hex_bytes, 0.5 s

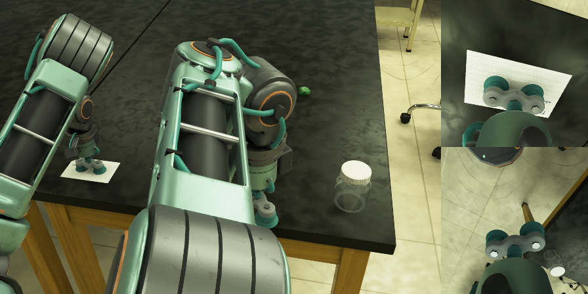R 33 464 437, 0 100 0, -53 0 85, 40. L -351 730 835, -1 100 0, -97 -1 23, 40. Camera 727, -2 62 78, 100 4 0

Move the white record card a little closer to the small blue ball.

8008008008008008000008087F9806800800800FFF
